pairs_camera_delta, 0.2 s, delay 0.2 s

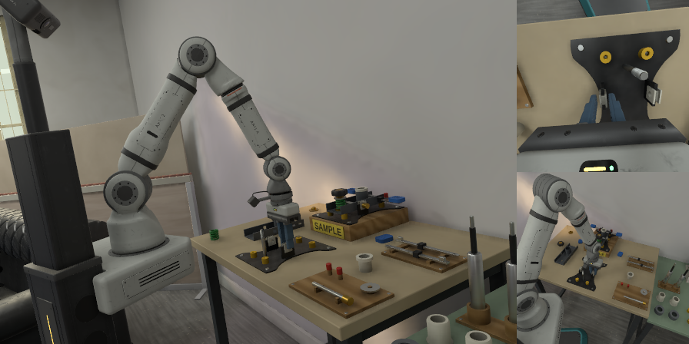R 84 208 1173, 14 98 13, -48 -5 88, 21. Base. Camera 417, -14 -98 -13

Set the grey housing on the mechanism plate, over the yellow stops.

position x=-5 y=-31 z=+18 grip=+40
